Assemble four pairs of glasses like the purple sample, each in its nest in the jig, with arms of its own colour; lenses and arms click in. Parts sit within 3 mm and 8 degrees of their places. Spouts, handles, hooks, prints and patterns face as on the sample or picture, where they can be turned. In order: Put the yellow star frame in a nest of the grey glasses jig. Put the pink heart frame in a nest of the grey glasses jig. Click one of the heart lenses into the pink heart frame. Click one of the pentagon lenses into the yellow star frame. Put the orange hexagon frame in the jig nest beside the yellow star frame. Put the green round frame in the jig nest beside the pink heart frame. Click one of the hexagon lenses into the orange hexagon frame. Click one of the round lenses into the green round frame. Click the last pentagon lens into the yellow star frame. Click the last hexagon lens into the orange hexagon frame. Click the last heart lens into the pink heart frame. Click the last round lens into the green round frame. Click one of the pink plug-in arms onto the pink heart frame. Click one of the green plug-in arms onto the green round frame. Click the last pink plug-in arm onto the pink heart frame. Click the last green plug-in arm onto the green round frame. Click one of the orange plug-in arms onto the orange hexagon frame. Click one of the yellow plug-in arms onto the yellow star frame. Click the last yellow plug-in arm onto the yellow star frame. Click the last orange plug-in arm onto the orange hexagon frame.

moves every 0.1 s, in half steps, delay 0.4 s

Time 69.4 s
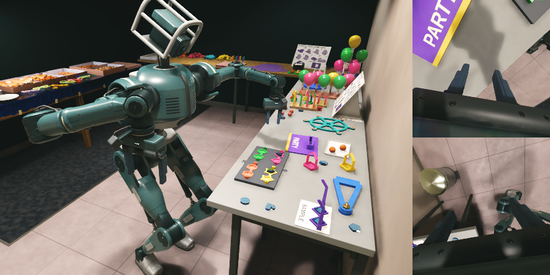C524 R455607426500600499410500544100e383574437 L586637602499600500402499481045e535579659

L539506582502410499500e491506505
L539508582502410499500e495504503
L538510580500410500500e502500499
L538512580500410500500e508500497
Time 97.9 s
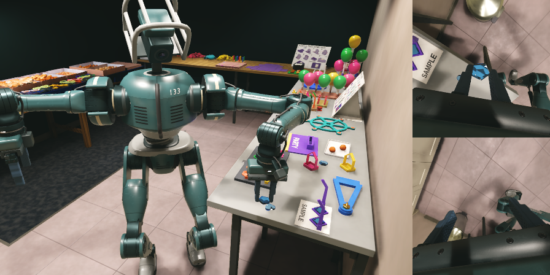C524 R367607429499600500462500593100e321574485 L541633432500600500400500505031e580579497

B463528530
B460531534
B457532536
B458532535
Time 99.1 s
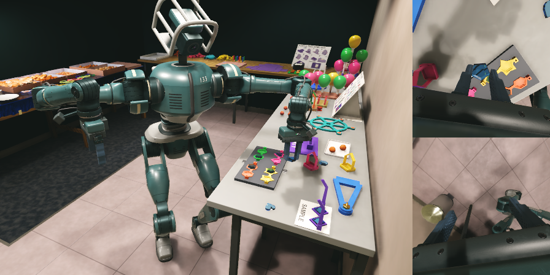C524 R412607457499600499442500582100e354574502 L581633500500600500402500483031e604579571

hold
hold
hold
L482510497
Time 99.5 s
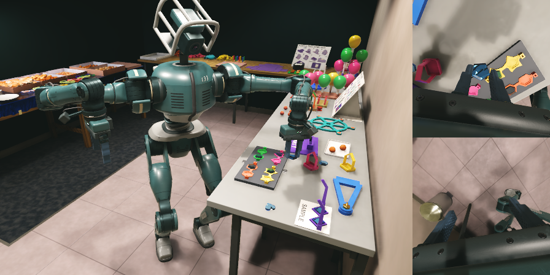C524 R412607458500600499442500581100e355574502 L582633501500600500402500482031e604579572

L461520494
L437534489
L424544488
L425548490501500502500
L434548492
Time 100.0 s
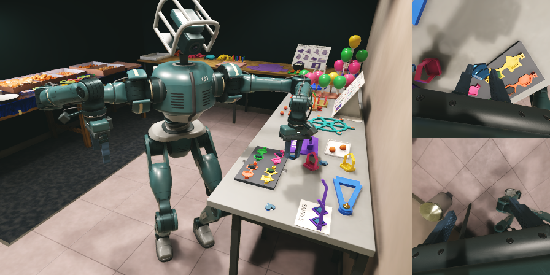C524 R413607458500600499442500581100e355574502 L579634500500600500402500482031e604580570

L449540494
L466532495
L483518496
L494506499
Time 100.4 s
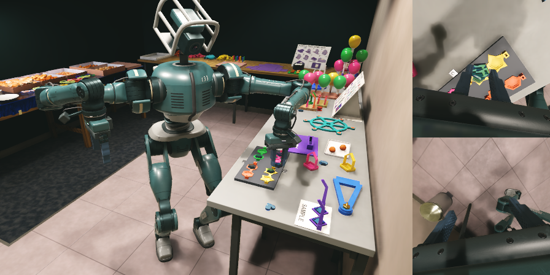C524 R413607458499600499442500581100e355574502 L563644498500600501402500482031e602584561

hold
hold
L500510500
L500520500
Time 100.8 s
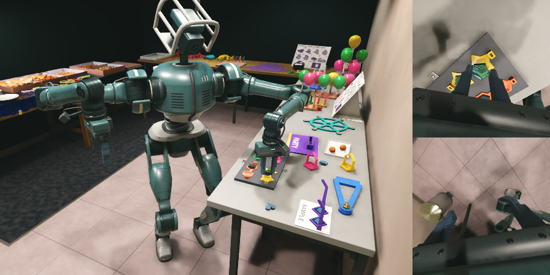C524 R413607458500600499442500581100e355574502 L558649497500600501402500482031e600587558

L500522500e499502498
L502518499
L502514499
L500514500
L500516500
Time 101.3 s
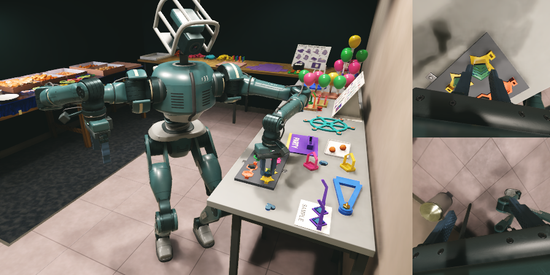C524 R413607458500600499442500581100e355574502 L558652497500600501402500482031e600587558

L500522500
L500530500
L500540500
L500542500
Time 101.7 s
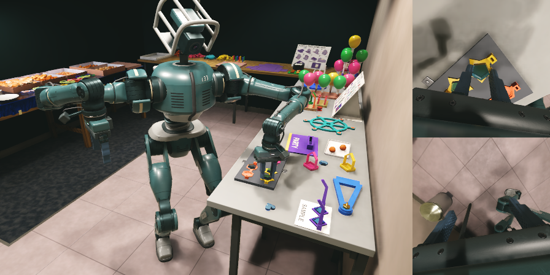C524 R412607458500600499442500581100e355573502 L558655497500600501402500482031e600588558

hold
hold
hold
L500522500
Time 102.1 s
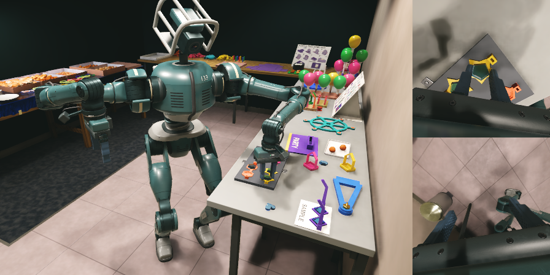C524 R412607458500600499442501581100e355573502 L558655497501600500402501482031e600588558

L500504500
L498500501
L500500500500500500510
L500500500500500500509
L500500500
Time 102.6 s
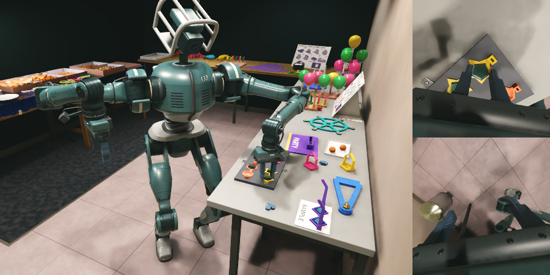C524 R412607458500600499442500581100e355574502 L558655497500600500402500482031e600589558

hold
L500496500
L501478502
L507456503
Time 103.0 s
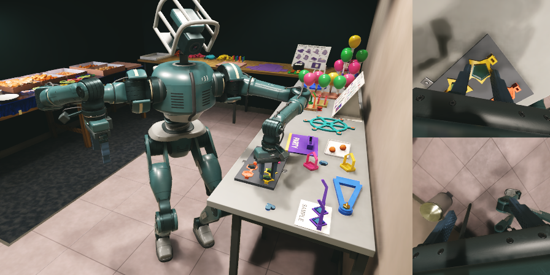C524 R412607458500600499442500581100e355573502 L558655497500600501402500482040e600589558

L529438513500508500500
L555432525498520501500
L574436532496544500500
L581442537493566500505
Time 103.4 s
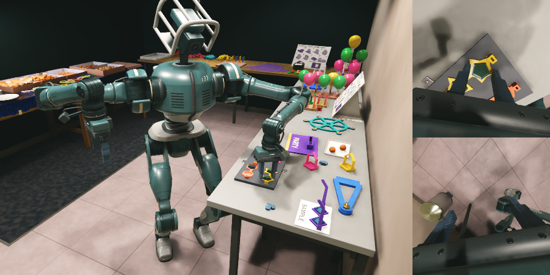C524 R413607458500600499442500581100e355573502 L559650497500600500402500482040e600587559

L588452540491578501500
L592464542492584503500
L595474543493586504500
L597482543493586504500
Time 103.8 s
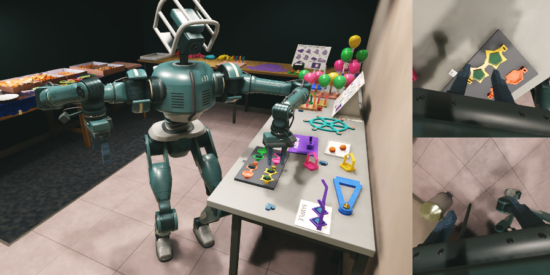C524 R413607458500600499442500581100e355573502 L570638502499600498400500505040e604581573

L597492546494584506500
L598498548494586506500
L599502550497586507500
L596504549497586507500
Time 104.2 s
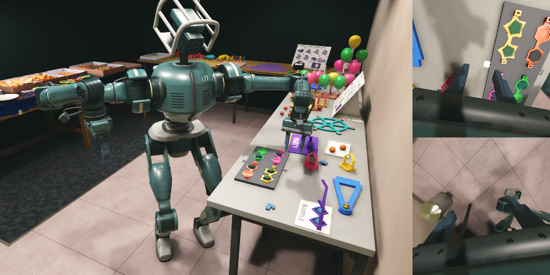C524 R413607458500600499442500581100e355573502 L590630512493600494421499561045e605580591

L596516549498586508500
L589530546500582507500
Re501500502 L569550535500564504500e503502482
L544566522501544502500
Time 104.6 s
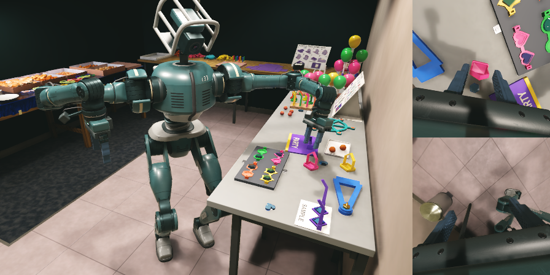C524 R413607458500600499442500581100e355573502 L611630522484599497472498596045e604579598

L523564511500524500500
L508554505
L500530500
hold
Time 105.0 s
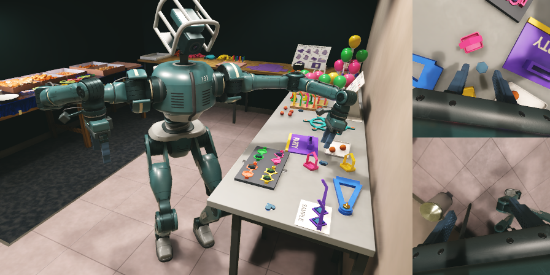C524 R412607458500600499442500581100e355573502 L628638532479598506523499597045e605580594

hold
L500500500
hold
hold
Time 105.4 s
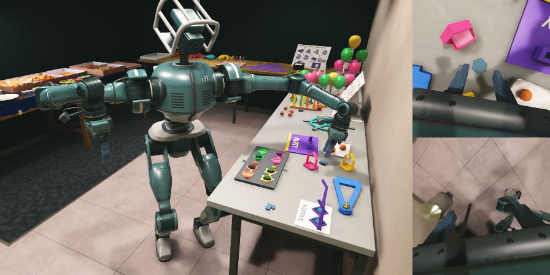C524 R413607458500600499442500581100e355573502 L629647533479597508530499595045e605582593

hold
L499500498
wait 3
L500512500
L500526500
L500536500
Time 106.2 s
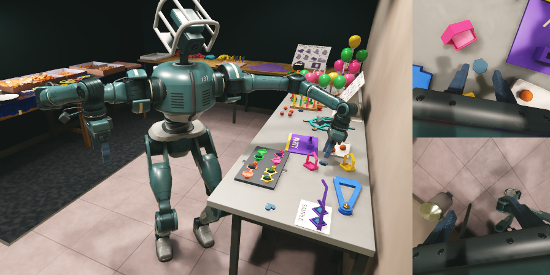C524 R413607458500600499442500581100e355573502 L629647532479598508530499595045e605582593

L500538500
L500532500
L500524500
L500516500
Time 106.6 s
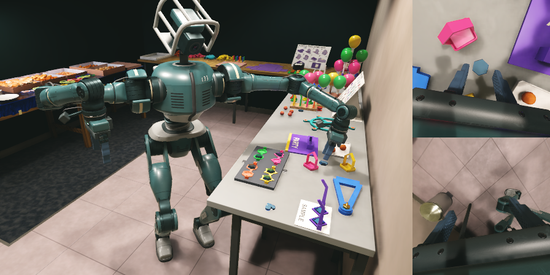C524 R413607458500600499442500581100e355573502 L629651532479598508530499595045e605583593

L500510500
hold
hold
L500500500500500500460
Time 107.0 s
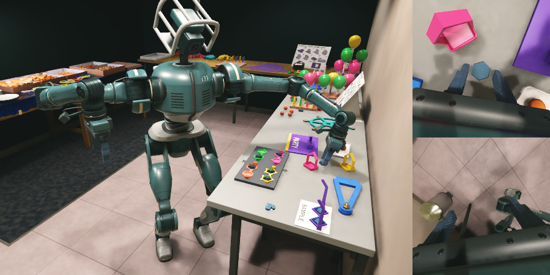C524 R413607458500600499442500581100e355573502 L629657532479598508530499595045e605584592

L500500500501500502460
L500500500501500502460
hold
hold
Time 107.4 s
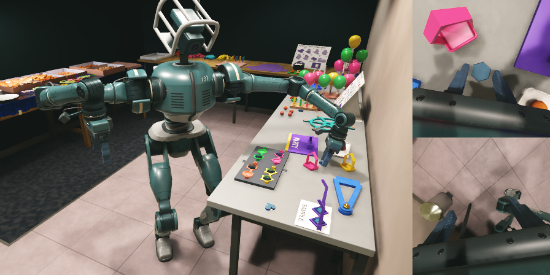C524 R413607458500600499442500581100e355573502 L629657532479598508530499595041e605584592

hold
L500478500
L500452500
L497422499
L489406497500500500500
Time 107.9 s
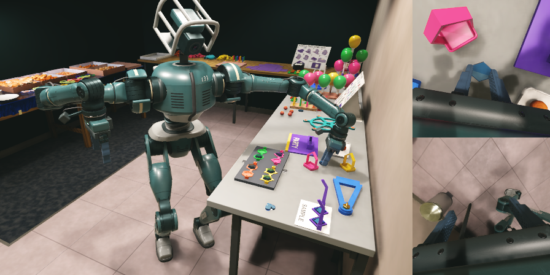C524 R413607458500600499442500581100e355573502 L629657532479597508530499595031e605584591

L471398492500502500500
L452406487500508500500
L429422480500522500500
Re501500502 L413442476501538502500e502486487
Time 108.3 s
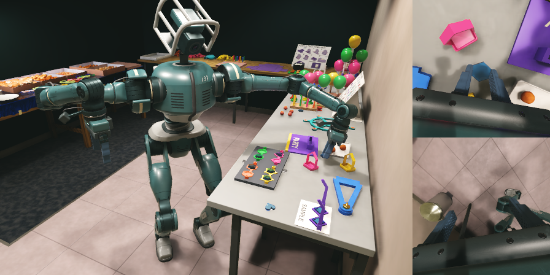C524 R413607458499600499442500581100e355573502 L628642532479597508530499595031e605582594

L402464474501554502500
L398480471501562502500
L396492473501564502500
L396498473501564502500
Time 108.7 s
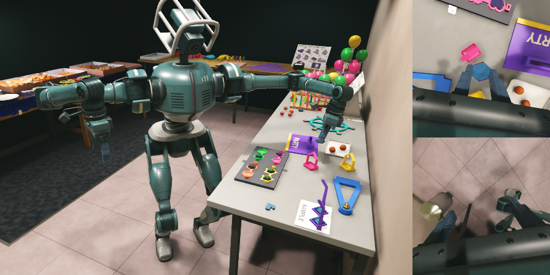C524 R413607458499600499442500581100e355573502 L614626528481598511544499590031e605579594

L395504471498564501500
L395508471498564501500e494498438
L399516470501564502500e493496431
L399524470501564502500
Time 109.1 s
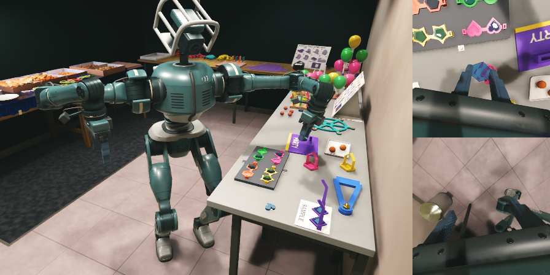C524 R413607458499600499442500581100e355573502 L593623522487597519580499560031e605578586

L404536470500564500500
L408546472498564501500
L412558472498562501500
L419564475500558500500
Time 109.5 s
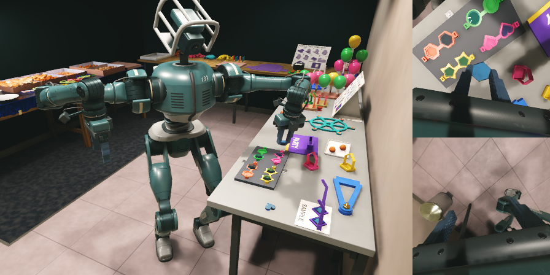C524 R413607458499600499442500581100e355573502 L570626515497597523599500516031e604578570

L428562479500544500500
L439556481498526501500
L451546486499512503500e472518459
L465534489
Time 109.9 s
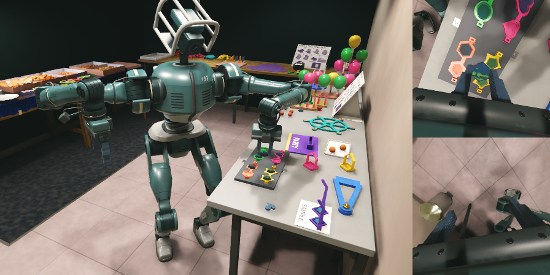C524 R413607458499600499442500581100e355573502 L552638509507597522595500470031e598583552

L480518494
hold
hold
hold
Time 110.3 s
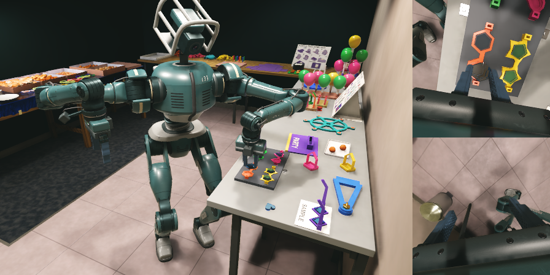C524 R413607458500600499442500581100e355573502 L541648505509597521591501458031e593588543

hold
L503508501
L503518501
L501522502
L501520502
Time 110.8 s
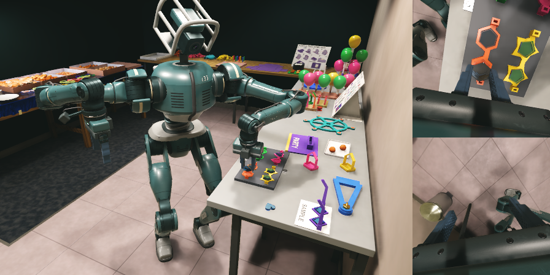C524 R413607458500600499442500581100e355573502 L540648505509597521591501458031e592588543

L501516502
L500512500
L500516500
L501522502
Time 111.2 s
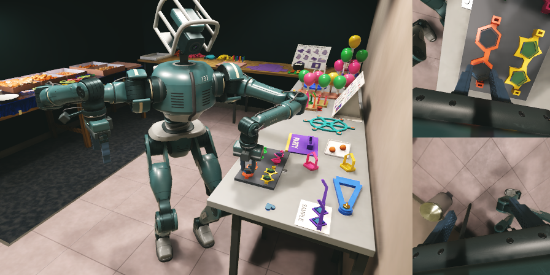C524 R412607458500600499442500581100e355573502 L540653506509597521591501458031e592590543

L501528502
L501538502500502500500
L502540503
hold
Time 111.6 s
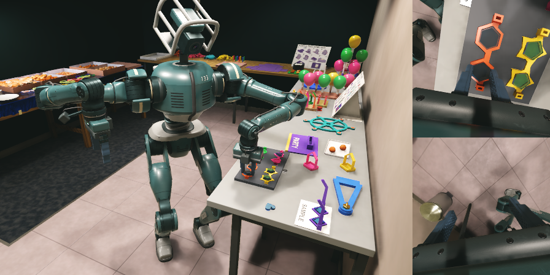C524 R412607458500600499442500581100e355573502 L540654506509597521591500458031e592591543

hold
hold
L501520502
L500502500
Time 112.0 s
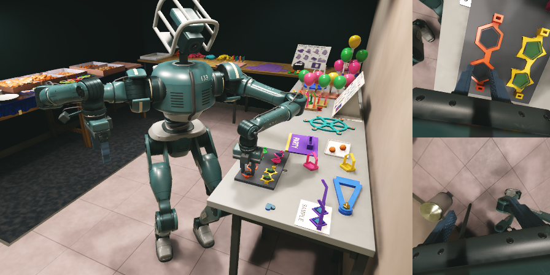C524 R412607458500600499442501581100e355573502 L540654506510597521591500458031e592592543

L500498500
L500498500500500500510
L500498500500500500508
hold
hold
